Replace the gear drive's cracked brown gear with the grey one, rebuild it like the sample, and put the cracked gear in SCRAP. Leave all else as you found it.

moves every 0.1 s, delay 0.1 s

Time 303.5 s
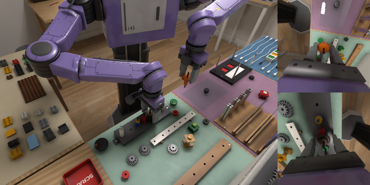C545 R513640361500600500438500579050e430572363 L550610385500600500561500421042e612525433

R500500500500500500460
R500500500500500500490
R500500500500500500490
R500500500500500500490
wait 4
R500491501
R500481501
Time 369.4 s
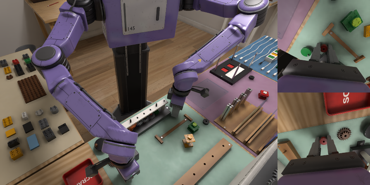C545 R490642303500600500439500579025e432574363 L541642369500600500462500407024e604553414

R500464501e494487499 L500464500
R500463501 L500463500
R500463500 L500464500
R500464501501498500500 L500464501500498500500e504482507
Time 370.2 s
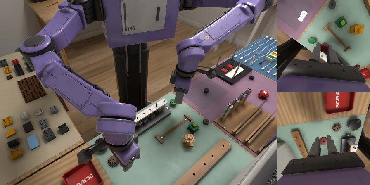C545 R490622306501600500424501564025e427566363 L541622369500600500485500401024e604540417

R495499531500435501500e479510507 L490498503500430500500
R495501532500431500500e478510508 L490501503500426500500
R495503533500429500500e479513509 L491502502500425500500
R495503533501429500500e479512510 L491501502500424501500
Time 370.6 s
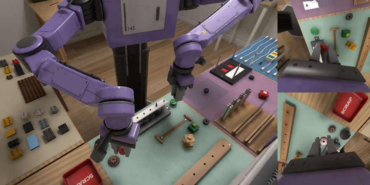C545 R488621315500600499400500508025e420569365 L538621370500600500550500413024e598531416

R495503533500428500500e481513510 L491501503500424501500
R496503533500428500500e482511510 L491502503500424500500
R496503533500428500500e483511510 L491502503500424500500
R495502533500429501500e484510510 L490502503500424500500
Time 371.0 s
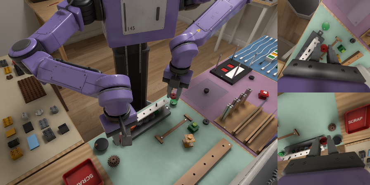C545 R487623326500600499431500428025e414573368 L535622371500600500599500488024e590523416

R495502533500430501500e485510510 L490502503500424500500
R495502531500433501500e487511510 L490502503500424500500
R496502526501444500500 L491502502500424500500
R497502520501457500500 L491501502500424500500
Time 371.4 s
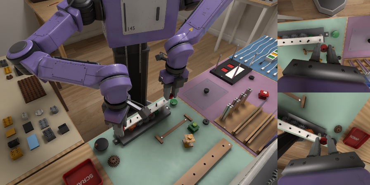C545 R485623335500600499489499401025e409576371 L532623371500600500583500556024e578515417

R499502513501472500500 L491501502500425500500e457479508
R499501507500484500500 L491501502499427500500e459483509
L493501502499438500500
R500500501 L495501502499451500500
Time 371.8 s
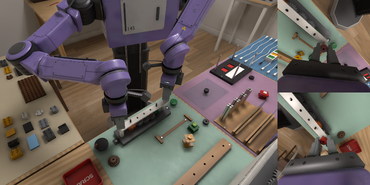C545 R485624339500600500520500402025e408577372 L529623372500600500516500599024e565509419

L497501501500468500500
L498501501500482500500
hold
hold
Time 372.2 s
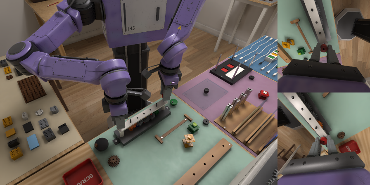C545 R485624339500600500521500402025e408577372 L528624372500600500481500598024e560508420

hold
hold
hold
R500506500 L500505500500499500500
R500511500 L500511500
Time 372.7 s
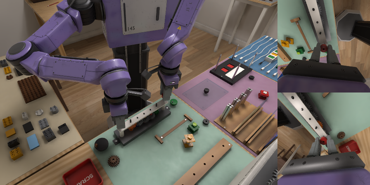C545 R485624339500600500521500402025e408577372 L528624373500600500479500598024e560508420

R500514500 L500513500
R501512500 L500512500
R500509500 L500509500
R500508501 L500508500
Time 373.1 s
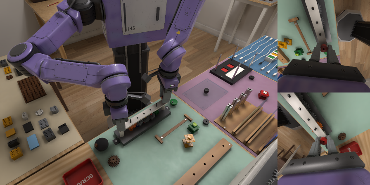C545 R485628339500600500521500402025e408579373 L527628372500600500478500598024e558509418

hold
R500503500
hold
hold
R500501500500525500500e500499500 L500501500500525500500
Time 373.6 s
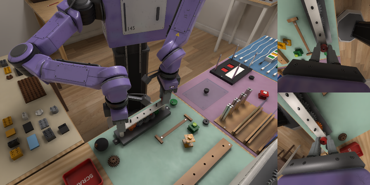C545 R485629339500600500521500402025e408579373 L527629372500600500478500598024e558510418

R500501500500550500500 L500501500500550500500e527510491
R500501500500570500500 L500501500500571500500
R500501500500579500500e499492498 L500501500500579500500
R501501500500582500500 L500501500501582500500
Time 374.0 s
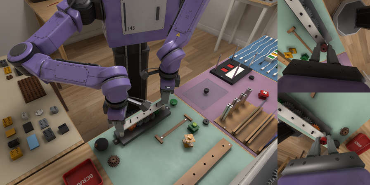C545 R485629339500600500461500408025e408577373 L527629373500600500538500592024e567513415

R500501501500583500500 L500501500501583500500e541526489
R501501501500583500500 L500501500501584500500
R501501501500583500500e499490498 L500501500501584500500e538531491
R501501501500583499500 L500501500500584500500
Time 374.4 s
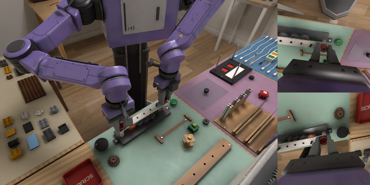C545 R485629339500600500404500473025e407573372 L527629373500600500596500528024e579521413

R501501501500583499500e499492499 L500501500500583500500e532532494
R501501501500583499500 L500501500500583500500
R501501501500583499500e500492499 L500501500500583500500e526533495
R501501501500583499500 L500501500500583500500
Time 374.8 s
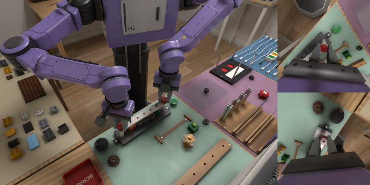C545 R485629339500600500419500558025e407570371 L528629373500600500581500442024e588530411

R501501501500583499500e500492499 L499501500500584500500e521532497
R501501501500584499500 L499501500500584500500
R501501501500584499500e500492499 L499501500500584500500e516531499
R501501500500583499500 L499501500500583500500
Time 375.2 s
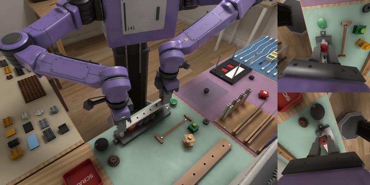C545 R485629339500600500484500599025e407567371 L528629373500600500516500401024e594539410

R501501500500583499500e500493499 L499501500500583500500e514531500
R501501500500583500500 L499501500500583500500
R501501500500583500500e501492499 L499501500500584500500e511529501
R501501500500583500500 L500501500500584500500
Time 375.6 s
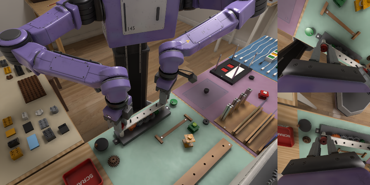C545 R485629339500600500575500566025e407564370 L528629372500600500425500434024e598548410

R501501500500583500500e501491499 L500501500500584500500e508526502
R501501500500583500500 L500501500501583500500
R501501500500575500500e501492499 L500501500501575500500e505526501
R501501500500534500500 L500501500500534500500
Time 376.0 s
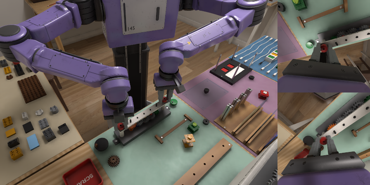C545 R485629339500600500600500493025e408561370 L528629372500600500400500506024e600555411

R501501500500485500510e500503500 L500501500500485500510
R501501500500446500508 L500501500500447500509
R500501500500427500500e499511501 L500501500501427500500e494479498
R500500500500420500500 L500500500500420500500
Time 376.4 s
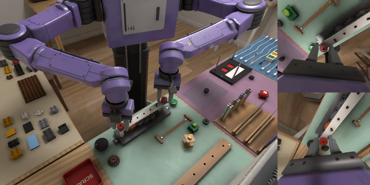C545 R485629339500600500600500504033e408562370 L527629372500600500400500496033e599553411

R499500500499418500500e498512502 L500499501500418500500e493475499
R500500500499417500500 L500499501500417500500
R500499500500417500500e499511502 L500499500500417500500e491475500
R500499500500417500500 L500500500500417500500
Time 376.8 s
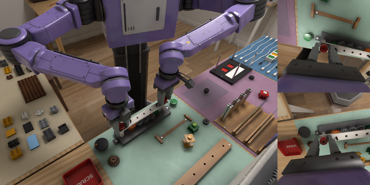C545 R485629339500600500560500580033e407565370 L527629373500600500440500420033e597545410

R500500500500417500500e500511502 L500500500500417500500e489474501
R500500500500417500500 L500500500500417500500
R500500500499417500500e500511502 L500499500500417500500e484473501
R500499500499417500500 L500499500500417500500
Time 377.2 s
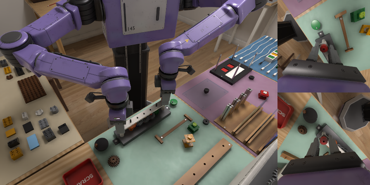C545 R485629339500600500464500593033e407568371 L527629373500600500536500407033e592536410

R500500501500417500500e500512502 L501499500500417500500e480472503
R500500500500417500500 L501500500500417500500
R500500500500417500500e500512502 L500500500500417500500e476472504
R500499500499417500500 L500499500500417500500
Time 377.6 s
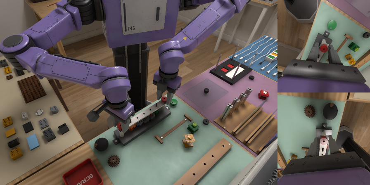C545 R485629339500600500409500541033e407572371 L527629373500600500592500460033e585527411

R500500500499417500500e500512503 L500499500500417500500e471473506
R500500500499417500500 L500499500500417500500
R500500500500417500500e500512503 L501500500500417500500
R500499500500417500500 L501499499500417500500
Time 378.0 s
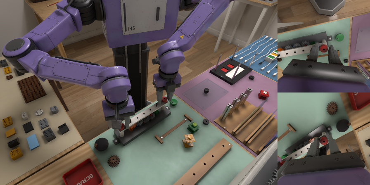C545 R485629339500600500411500454033e407575372 L527629373500600500588500547033e575518413

R500500500500417500500e501512503 L501499499500417500500e464479510
R500499500500417500500 L500499499500417500500
R500500501500425500467e501512503 L500500500499426500467
R500499500500467500500 L500500500499467500500
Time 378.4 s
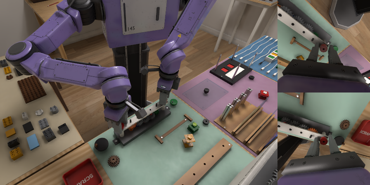C545 R485629339500600500491500400028e408578373 L527629373500600501508499600025e563512416

R500500501500515500500 L500500500499516500500e510503497
R500500500500554500500e498493499 L501500500500554500500
R500500500500573500500 L501500500500574500500
R500500500500581500500e499491498 L501500500500581500500
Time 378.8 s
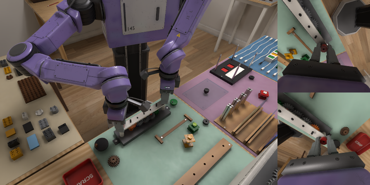C545 R485629339500600500471500404024e408577372 L527629373500600500529500596023e568514415

R500500500500582500500 L501500500500583501500
R500500501500583500500e499491498 L500500500500582500500e539527491
R500500501500583500500 L500500500500582500500
R500500501500583500500e500491498 L500500500500582500500
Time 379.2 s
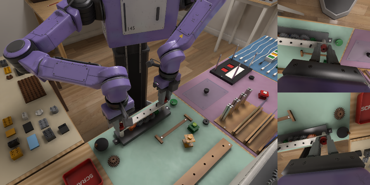C545 R485629339500600500407500462024e407574372 L527629373500600500593500538023e580521412

R500500501500583500500 L500500500500583500500e531532494
R500500501500583500500 L500500500500583500500
R500500501500583500500e500490498 L500500500500583501500e525532496
R501500501500583500500 L500500500500583501500
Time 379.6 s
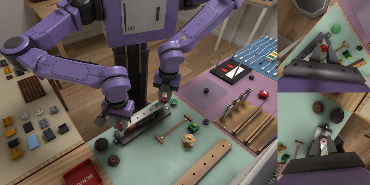C545 R485629339500600500419500558024e407571371 L528629373500600500581500442023e589531411

R501500501500583499500e500491498 L500500500500583501500e520531498
R501500501500583499500 L500500500500583500500
R501500501500583499500e500492499 L500500500500583500500e516531499
R501500500500583499500 L500500500500583500500
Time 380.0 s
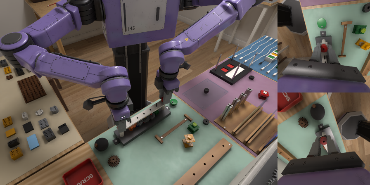C545 R484629339500600500495500600024e407567371 L528629373500600500505500400023e594540410

R501500500500583499500e501492499 L500500500500583500500e513530500
R501500500500583500500 L500500500500583500500
R501500500500584500500e501492499 L500500500500583500500e508528500
R501500500500584500500 L500500501500583500500
